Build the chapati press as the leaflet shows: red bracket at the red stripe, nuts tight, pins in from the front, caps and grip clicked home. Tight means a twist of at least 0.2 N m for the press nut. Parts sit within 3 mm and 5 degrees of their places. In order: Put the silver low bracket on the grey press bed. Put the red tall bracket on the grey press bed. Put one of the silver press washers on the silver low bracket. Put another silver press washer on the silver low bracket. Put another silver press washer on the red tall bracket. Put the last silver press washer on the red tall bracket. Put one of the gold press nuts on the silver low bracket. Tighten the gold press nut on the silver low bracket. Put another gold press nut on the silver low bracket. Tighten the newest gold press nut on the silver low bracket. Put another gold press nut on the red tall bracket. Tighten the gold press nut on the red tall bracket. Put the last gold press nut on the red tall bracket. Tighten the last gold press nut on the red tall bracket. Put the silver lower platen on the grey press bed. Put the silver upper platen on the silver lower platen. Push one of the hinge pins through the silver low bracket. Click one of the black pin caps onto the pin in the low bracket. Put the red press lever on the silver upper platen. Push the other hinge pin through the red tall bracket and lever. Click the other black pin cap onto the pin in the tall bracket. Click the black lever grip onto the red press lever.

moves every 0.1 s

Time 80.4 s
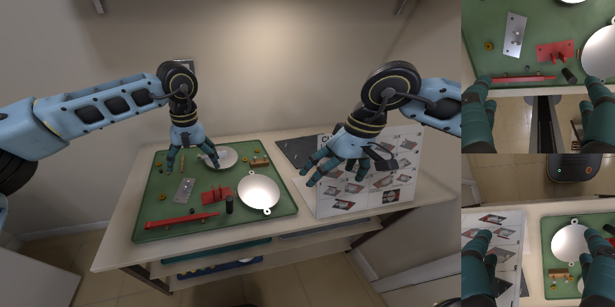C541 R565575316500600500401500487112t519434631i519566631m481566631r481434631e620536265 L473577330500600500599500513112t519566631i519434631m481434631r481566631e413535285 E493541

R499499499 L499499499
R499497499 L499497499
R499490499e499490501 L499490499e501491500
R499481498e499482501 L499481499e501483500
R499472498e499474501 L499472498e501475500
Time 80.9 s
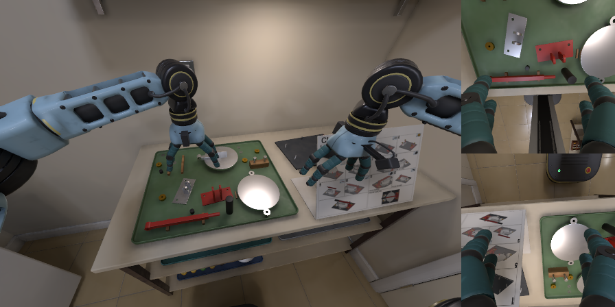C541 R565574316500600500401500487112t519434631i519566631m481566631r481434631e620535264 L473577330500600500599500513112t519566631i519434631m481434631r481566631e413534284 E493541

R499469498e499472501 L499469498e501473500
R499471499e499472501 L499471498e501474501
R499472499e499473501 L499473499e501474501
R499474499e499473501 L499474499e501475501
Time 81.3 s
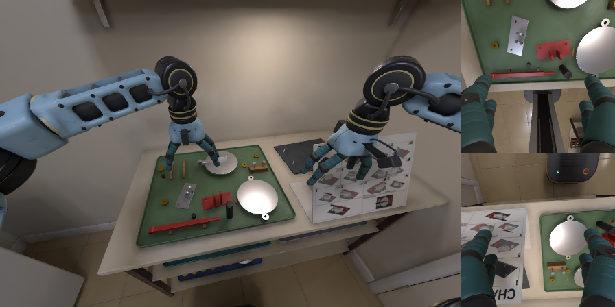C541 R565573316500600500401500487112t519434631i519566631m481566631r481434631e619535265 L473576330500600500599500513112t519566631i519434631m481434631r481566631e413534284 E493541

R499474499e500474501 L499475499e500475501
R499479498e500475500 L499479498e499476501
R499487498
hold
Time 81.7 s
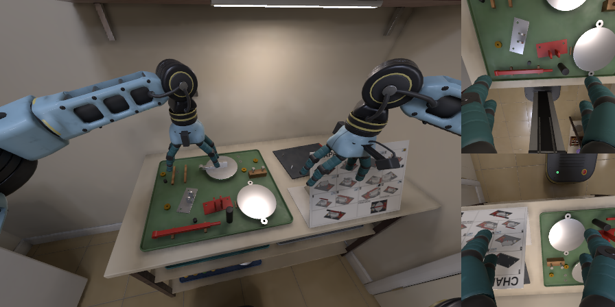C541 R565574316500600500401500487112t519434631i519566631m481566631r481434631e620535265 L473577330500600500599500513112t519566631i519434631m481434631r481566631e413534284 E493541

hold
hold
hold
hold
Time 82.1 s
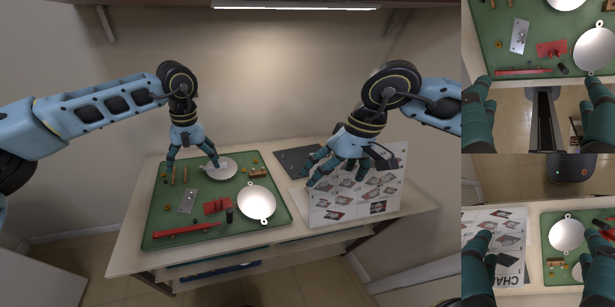C541 R565575316500600500401500487112t519434631i519566631m481566631r481434631e620535264 L473577330500600500599500513112t519566631i519434631m481434631r481566631e413534284 E493541

hold
hold
L499499499
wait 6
R482499489502496503500 L492518504500503500500t500494500i500506500m500506500r500494500
R464500479503492506500 L485537510500506500500t500488500i500512500m500512500r500488500
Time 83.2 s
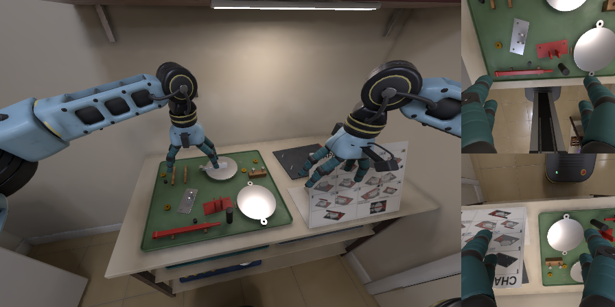C541 R563575315498600501401498485112t519434631i519566631m481566631r481434631e619535265 L472580331500600500599500511110t519563631i519437631m481437631r481563631e412535284 E493541

R449500471503488509500 L479552514500508500500t500488500i500512500m500512500r500488500
R444501469503487510500 L477557515501509499500t500489500i500511500m500511500r500489500
R444501468502487511500e493486506 L477557515501509499500t500489500i500511500m500511500r500489500
R445500467502487511500 L478558514501509500500t500489500i500511500m500511500r500489500
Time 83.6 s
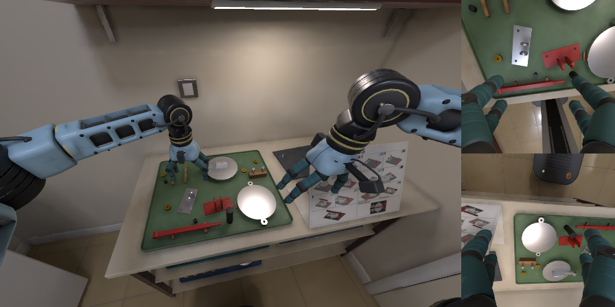C541 R545575305488599503405489471112t519434631i519566631m481566631r481434631e618533266 L466599336500600500600500501081t519548631i519451631m481451631r481549631e409544285 E493541

R445498468501487511500 L478557514501509500500t500489500i500511500m500511500r500489500
R444496470501487511500 L478557515501509500500t500489500i500511500m500511500r500489500
R442493473500487511500 L477557515501509500500t500489500i500511500m500511500r500489500
R441491475500487512500 L478554515501509500500t500495500i500510500m500510500r500490500
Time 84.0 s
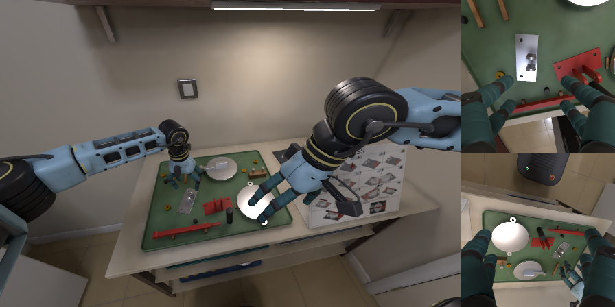C541 R526574296477597502412480458112t519434631i519566631m481566631r481434631e613525271 L458618342500600499600500491056t519535631i519463632m481463632r481537631e408553285 E493541

R442491473500488512500e473475517 L484539510t500495500i500505500m500505500r500495500
R444491470500488511500e472476516 Lt500499500i500501500m500501500r500499500
R446492467499488511500e470477515 L497506500t500491498i500511498m500511498r500490498
R450493466499489510500 Lt500499499i500502499m500502499r500498499
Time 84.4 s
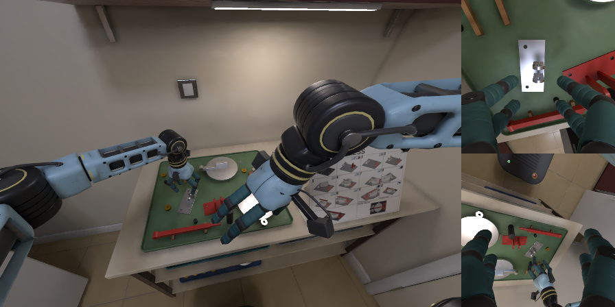C541 R508571286466594498421471446112t519434631i519566631m481566631r481434631e603516276 L455626344500600500599500487043t519529631i519470631m481470631r481530631e408557285 E493541

R464495475499492508500 Lt500492499i500513498m500513498r500487498
Lt500503501i500497501m500497501r500502501
Li500497501m500497501r500503501
hold
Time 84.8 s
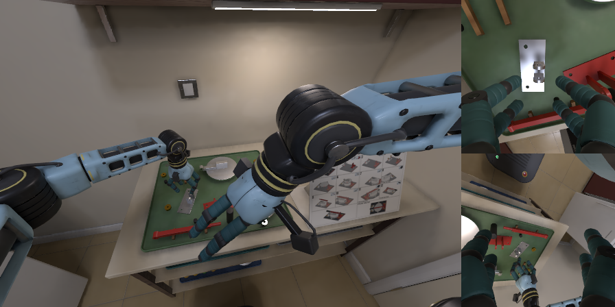C541 R501570282462592496426466442112t519434631i519566631m481566631r481434631e598513278 L456626344500600500599500487043t519530631i519471631m481471631r481529631e408557285 E493541

Li500497500m500497500r500503500
R500500498
hold
hold
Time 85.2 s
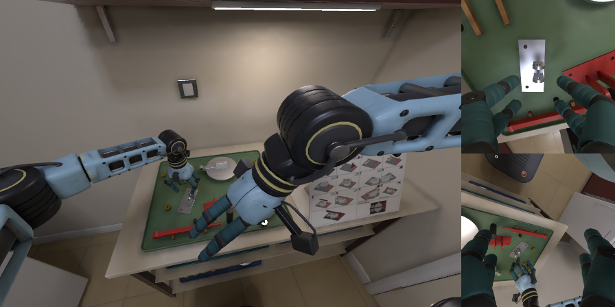C541 R501570281461592496426466442112t519434631i519566631m481566631r481434631e598513279 L455626344500600500599500487046t519531631i519469631m481469631r481531631e408557285 E493541

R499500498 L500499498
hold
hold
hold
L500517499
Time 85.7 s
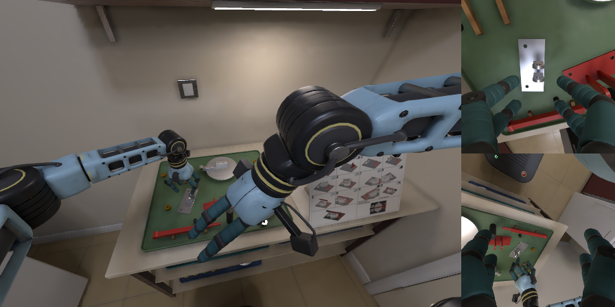C541 R500571281461592496426466442112t519434631i519566631m481566631r481434631e598513279 L456626344500600500599500487046t519531631i519469631m481469631r481531631e408557285 E493541

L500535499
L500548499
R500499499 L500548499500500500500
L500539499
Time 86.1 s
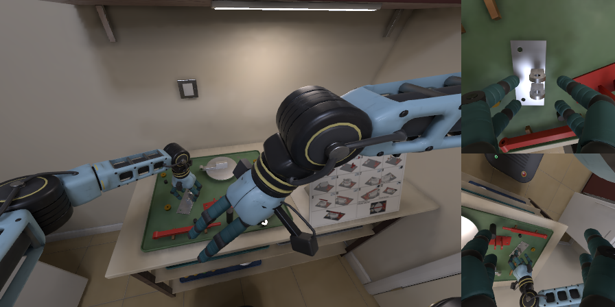C541 R500570281461592496426466442112t519434631i519566631m481566631r481434631e598513278 L455640344500600499599500487046t519531631i519469631m481469631r481531631e410563285 E493541

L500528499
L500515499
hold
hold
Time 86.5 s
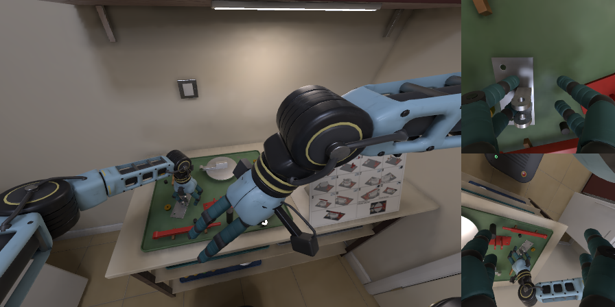C541 R500570281461592496426466442112t519434631i519566631m481566631r481434631e598513279 L456646344500600500599500487046t519531631i519469631m481469631r481531631e412567286 E493541

L500500499
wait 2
L500486499
L500472499
L500460499
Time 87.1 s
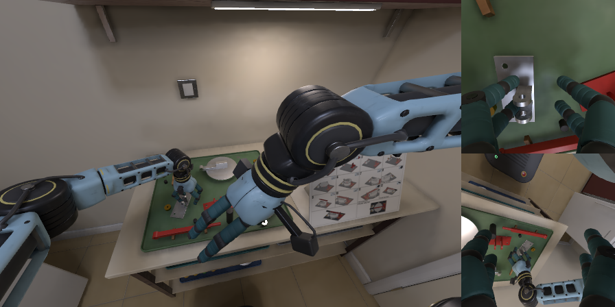C541 R500570281461592496426466442112t519434631i519566631m481566631r481434631e598513278 L455643344500600500599500487046t519531631i519469631m481469631r481531631e411565285 E493541

L500458498e494478500
L500457499
L500460499
L500471499
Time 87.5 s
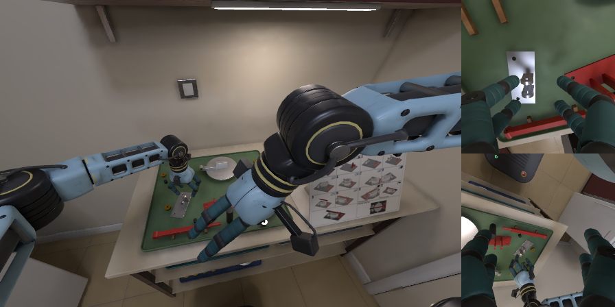C541 R500570281461592496426466442112t519434631i519566631m481566631r481434631e598513279 L456629344500600500599500487046t519531631i519469631m481469631r481531631e408558285 E493541

hold
L500495499
hold
hold
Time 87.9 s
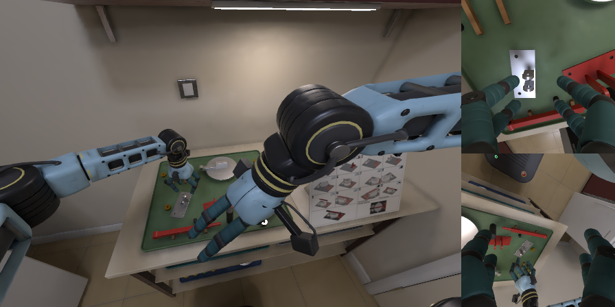C541 R501570281461592496426466442112t519434631i519566631m481566631r481434631e598513278 L456625344500600500599500487046t519531631i519469631m481469631r481531631e408556285 E493541

L500499499
L495502494500499500500
L485507486
L480518483
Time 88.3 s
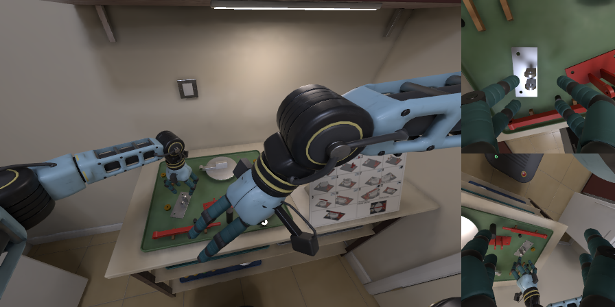C541 R500570281461592496426466442112t519434631i519566631m481566631r481434631e598513278 L453626341500600500599500488046t519531631i519469631m481469631r481531631e406556284 E493541

L483530485
L491540491
R500500499 L497544496
L500540498
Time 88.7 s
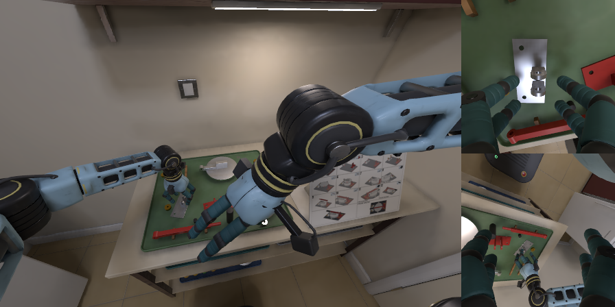C541 R501570281461592496426466442112t519434631i519566631m481566631r481434631e598513279 L450639339500600500599500488046t519531631i519469631m481469631r481531631e403561282 E493541

L500531499
L500519499
L500509499
hold
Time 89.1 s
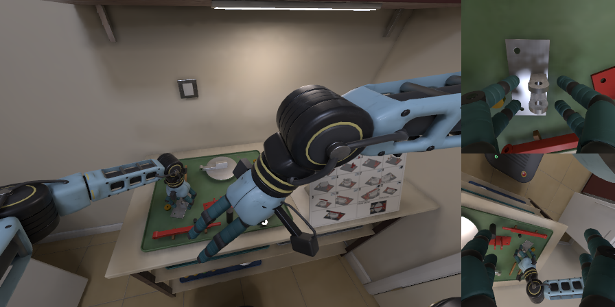C541 R500570281461592496426466442112t519434631i519566631m481566631r481434631e598513278 L450646339500600500599500488046t519531631i519469631m481469631r481531631e405565282 E493541

hold
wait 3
Lt500495500i500505500m500505500r500495500
hold
Lt500495500i500505500m500505500r500495500
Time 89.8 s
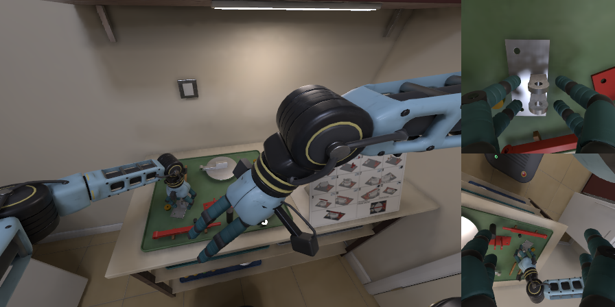C541 R500570281461592496426466442112t519434631i519566631m481566631r481434631e598513279 L450646339500600500599500488040t519528631i519472631m481471631r481528631e405565282 E493541

Lt500495500i500505500m500505500r500495500
Lt500494500i500505500m500505500r500495500
Lt500495500i500505500m500505500r500495500
Lt500494500i500505500m500505500r500495500
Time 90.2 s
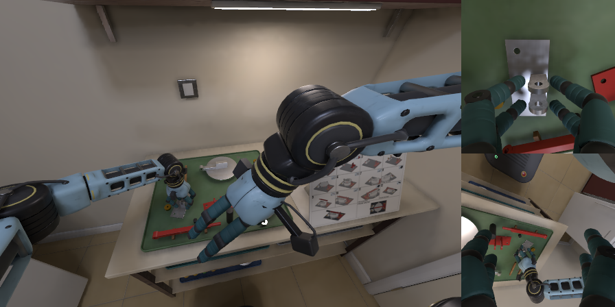C541 R500570281461592496426466442112t519434631i519566631m481566631r481434631e598513279 L450646339500600500599500488029t519522631i519477631m481477631r481523631e405565282 E493541

Lt500494500i500505500m500505500r500495500
Lt500494500i500505500m500505500r500495500
Lt500499500i500505500m500505500r500495500
Li500502500m500505500r500495500
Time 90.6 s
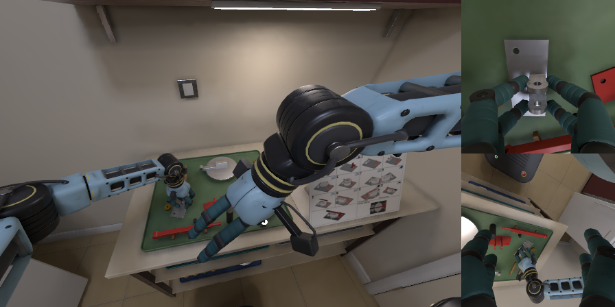C541 R500570281461592496426466442112t519434631i519566631m481566631r481434631e598513279 L450646339500600500599500488020t519517632i519481631m481482631r481517631e405565282 E493541

Li500500499m500505500r500495500
Lm500505500r500495500
Lm500505500r500495500
Lm500505500r500495500
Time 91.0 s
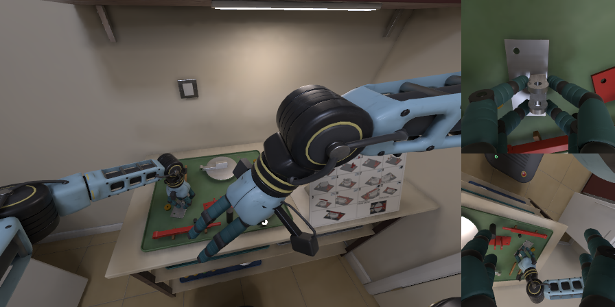C541 R500570281461592496426466442112t519434631i519566631m481566631r481434631e598513279 L450646339500600500599500488021t519518632i519481631m481487631r481512631e405565282 E493541

Lm500506500r500495500
Li500499501m500506500r500494500
Lm500506500r500494500
Lt500493498i500508498m500508496r500492496
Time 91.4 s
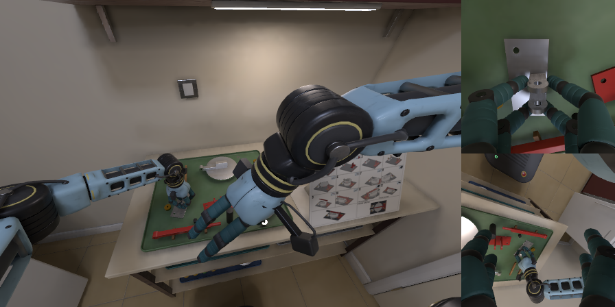C541 R500570281461592496426466442112t519434631i519566631m481566631r481434631e598513279 L450646339500600500599500488022t519518632i519480631m481493632r481507632e405565282 E493541

Lt500485494i500520492m500518489r500482489
Lt500485493i500522490m500520487r500481487
Lt500485494i500522491m500520489r500480489
Lr500481489
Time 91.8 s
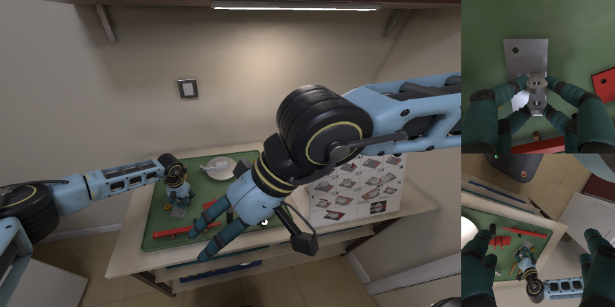C541 R500570281461592496426466442112t519434631i519566631m481566631r481434631e598513278 L450646339500600500599500488016t519515630i519482631m481495630r481505630e405565282 E493541

Li500522491
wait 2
L500492499
L500483499
L500466499
L498453498500499500500
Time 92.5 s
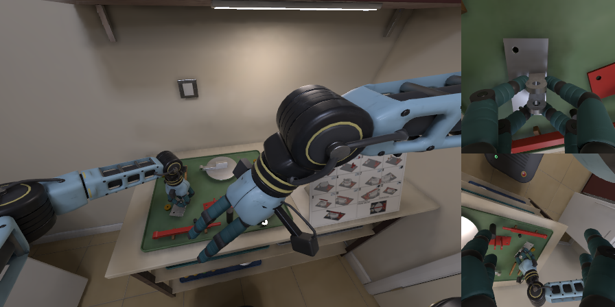C541 R500570281461592496426466442112t519434631i519566631m481566631r481434631e598513278 L450641339500600500599500488016t519514630i519482631m481495630r481505630e404563282 E493541

L489449495500494500500t500485494i500525489m500521488r500479488
L477454492500489501500t500482492i500529485m500525484r500475484
L458467487500480501500t500479490i500533482m500529480r500471480
L443480483499474501500t500477488i500536478m500532476r500468476
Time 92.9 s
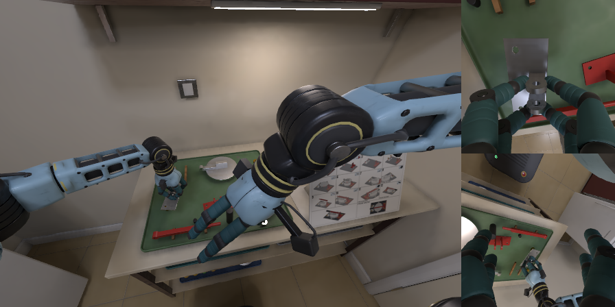C541 R500570281461592496426466442112t519434631i519566631m481566631r481434631e598513278 L443626337500600501600500498016t519514630i519482631m481495630r481505630e397556277 E493541

L434488480499469500500t500474486i500540474m500535472r500465472e464491465
L430491479499467500500t500472483i500543470m500538467r500463468
L429492479499467500500t500472484
L429493478499467501500
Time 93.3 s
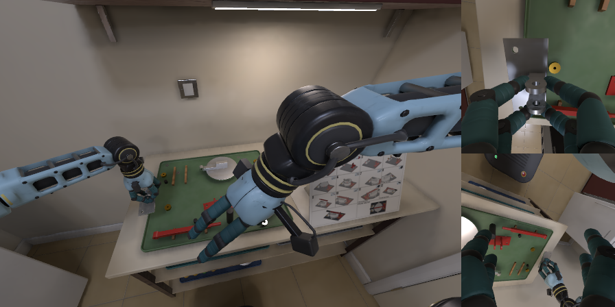C541 R501570281461592496426466442112t519434631i519566631m481566631r481434631e598513279 L421623331500600500594500534015t519513630i519482631m481495630r481504630e385554264 E493541

L430492478499467501500
L430492478499466501500
L430492478499466501500
L430492478499467501500
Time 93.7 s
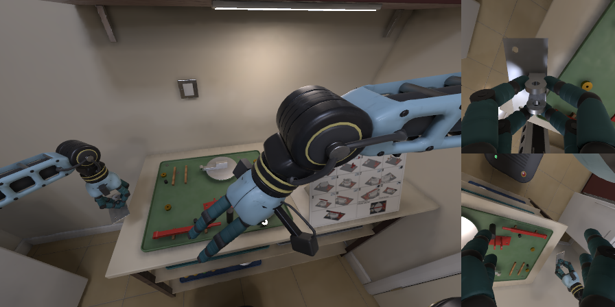C541 R501570281461592496426466442112t519434631i519566631m481566631r481434631e598513279 L398621324500600499574500567015t519513630i519482631m481495630r481504630e378554251 E493541

L431492479500467501500
L431492479500467501500
L431492478499467501500
L431492478499467501500
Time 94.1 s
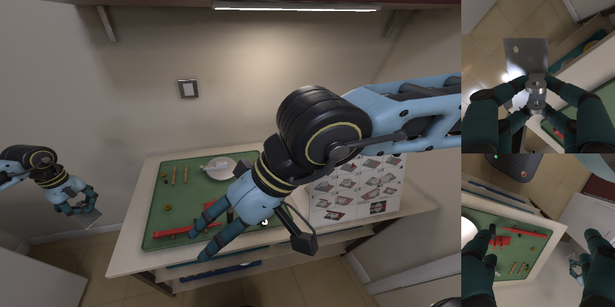C541 R501570281461592496426466442112t519434631i519566631m481566631r481434631e598513279 L375618317500600499544501590015t519513630i519482631m481495630r481504630e375554241 E493541

L431492478499467501500
L435492480500468501500
L454494485500477501500
L476496492
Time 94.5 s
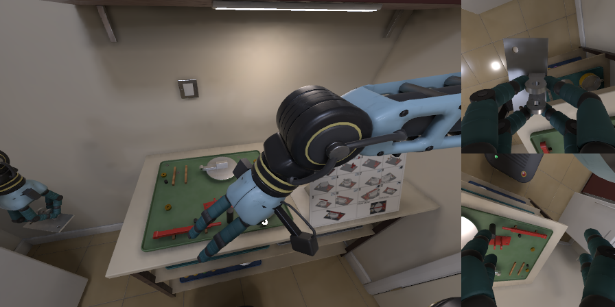C541 R501570281461592496426466442112t519434631i519566631m481566631r481434631e598513279 L353616311501600499510501600015t519513630i519482631m481495630r481504630e375555238 E493541

hold
L500498499500499501500
Lt500473485
hold
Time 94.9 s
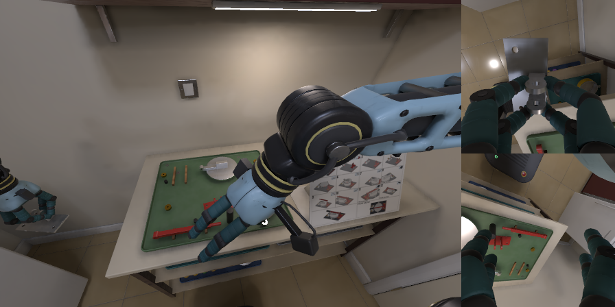C541 R501570281461592496426466442112t519434631i519566631m481566631r481434631e598513279 L351616310500600499506501600015t519513630i519482631m481495630r481504630e374555238 E493541

B500499497
B502497488
B504493475
B506490462
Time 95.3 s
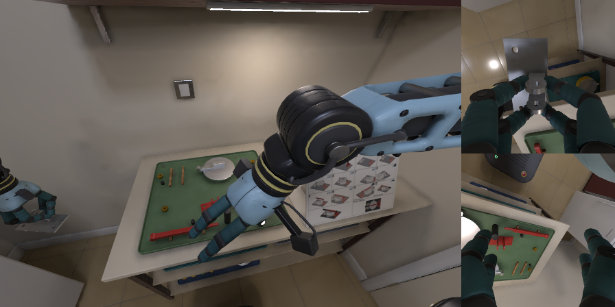C541 R501570282462592496426466442112t519434631i519566631m481566631r481434631e599513280 L351616310501600499506501600015t519513630i519482631m481495630r481504630e375555239 E493541

B507486450
B508483440
B509481431
B510480425
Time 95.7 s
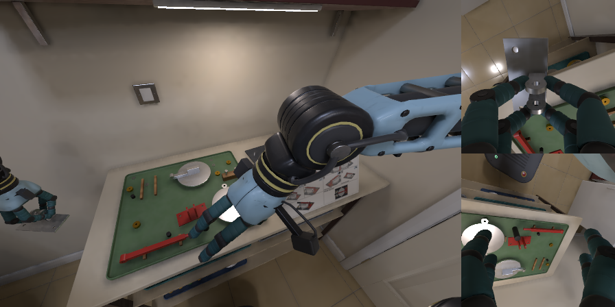C541 R501570281461592496426466442112t519434631i519566631m481566631r481434631e599513279 L351616310500600499506501600015t519513630i519482631m481495630r481504630e375554238 E493541

B510478421
B510478420
B510478421
B510479425
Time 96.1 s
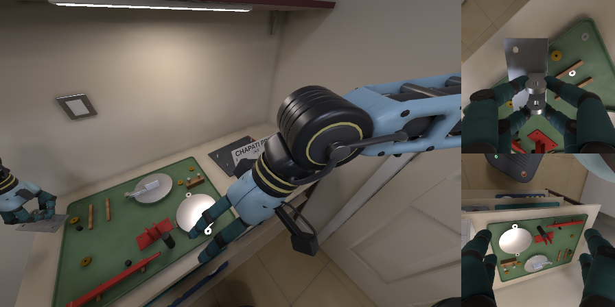C541 R501570281461592496426466442112t519434631i519566631m481566631r481434631e599513278 L351616310500600498506502600015t519513630i519482631m481495630r481504630e374554237 E493541

B509481431
B508484439
B507486449
B506489461
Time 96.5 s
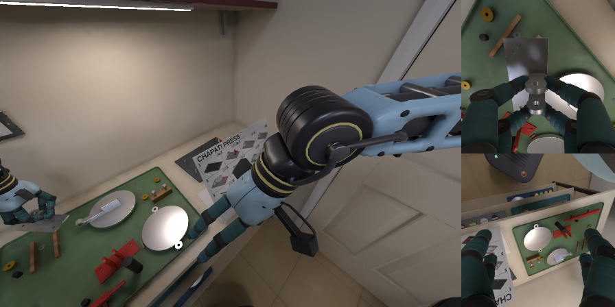C541 R500570281461592496426466442112t519434631i519566631m481566631r481434631e598513278 L351616310500600498506502600015t519513630i519482631m481495630r481504630e374555237 E493541

B504493473
B502497487
Lt499474486i501543469m500538468 B502499492
B504498485
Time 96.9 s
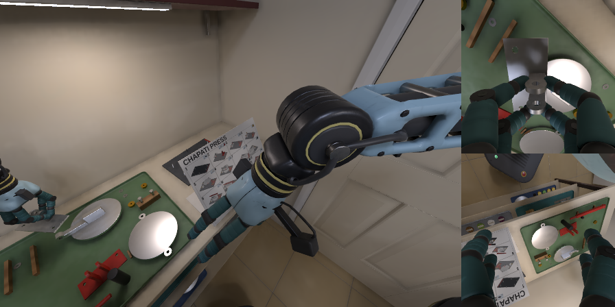C541 R500570281461592496426466442112t519434631i519566631m481566631r481434631e598513279 L351616310500600498506502600015t519513630i519482631m481495630r481504630e374555238 E493541

B508496471
B512494457
B516492445
B518490435
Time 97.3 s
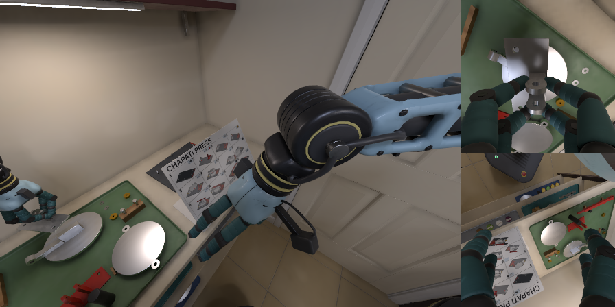C541 R501570282461592496426466442112t519434631i519566631m481566631r481434631e599513279 L351616311500600499506501600015t518514630i519483631m481495630r481504630e375555239 E493541

B520489428
B522488423
B522488421
B522488421
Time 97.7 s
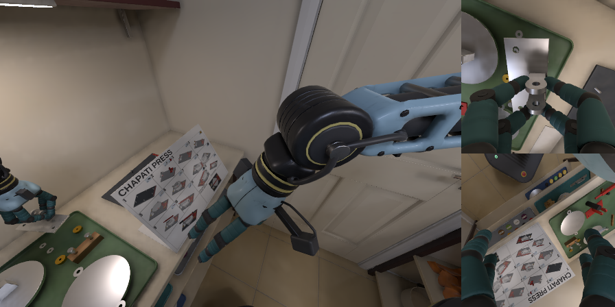C541 R501570281461592496426466442112t519434631i519566631m481566631r481434631e599513279 L351616310500600499506501600015t518514630i519483631m481495630r481504630e375555238 E493541

B521488423
B520489428
B518490436
Lm500538467 B515492446
